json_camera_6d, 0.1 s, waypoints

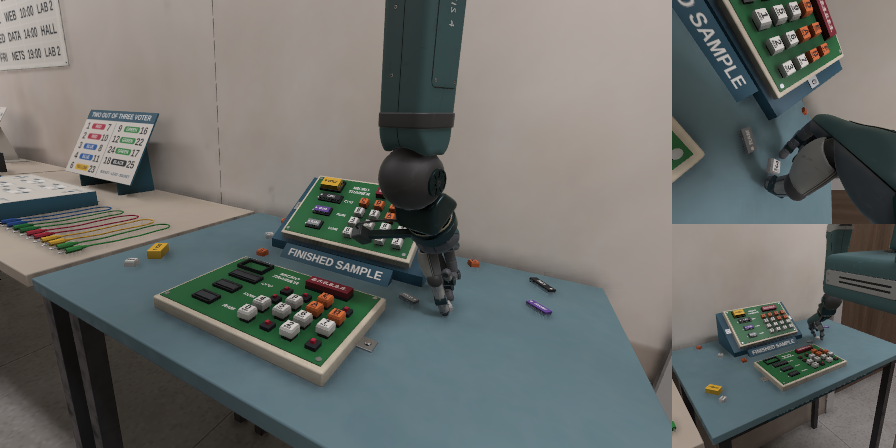R 175 119 523, 23 96 15, 46 -24 85, 18, tips 15 23 125, 15 70 126, 7 44 74. Base. Camera 272, 5 -96 -29
{"arm": {"position": [0.175, 0.119, 0.523], "rotation": [-0.857, 0.128, 0.500, 0.462, -0.242, 0.853], "gripper": 0.018, "thumb": [0.015, 0.023, 0.125], "index": [0.015, 0.070, 0.126], "middle": [0.007, 0.044, 0.074]}, "base": [0.000, 0.000, 0.000]}

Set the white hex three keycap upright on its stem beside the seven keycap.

{"arm": {"position": [0.173, 0.120, 0.524], "rotation": [-0.839, 0.444, 0.314, 0.204, -0.279, 0.938], "gripper": 0.019, "thumb": [0.015, 0.023, 0.125], "index": [0.015, 0.070, 0.126], "middle": [0.006, 0.044, 0.074]}, "base": [0.000, 0.000, 0.001]}
